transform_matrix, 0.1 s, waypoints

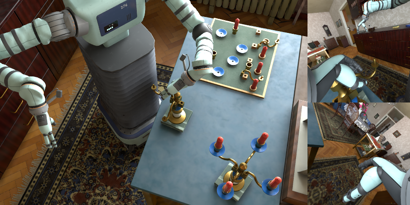R 360 -471 241, 0 0 -100, 90 -43 0, 81, tips 12 -8 104, 17 86 105, 4 87 105. L 433 -4 190, -46 -24 -86, -28 95 -12, 22, tips 12 -22 104, 18 -58 105, 4 -56 105. Base. Camera 986 -366 1258, -44 24 -87, 57 82 -6
right matrix: 0.428 0.904 0.005 0.360 0.904 -0.428 -0.001 -0.471 0.001 0.005 -1.000 0.241; gripper: 0.081; thumb: 0.012 -0.008 0.104; index: 0.017 0.086 0.105; middle: 0.004 0.087 0.105
left matrix: -0.845 -0.276 -0.458 0.433 -0.183 0.954 -0.237 -0.004 0.502 -0.117 -0.857 0.190; gripper: 0.022; thumb: 0.012 -0.022 0.104; index: 0.018 -0.058 0.105; middle: 0.004 -0.056 0.105
base: 0.000 0.000 0.000

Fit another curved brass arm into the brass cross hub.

right matrix: 0.426 0.905 0.009 0.360 0.905 -0.426 0.007 -0.470 0.010 0.005 -1.000 0.241; index: 0.017 0.087 0.105
left matrix: -0.845 -0.277 -0.458 0.436 -0.182 0.953 -0.241 0.000 0.504 -0.120 -0.855 0.200; gripper: 0.021; thumb: 0.012 -0.022 0.105; index: 0.018 -0.056 0.105; middle: 0.004 -0.056 0.106
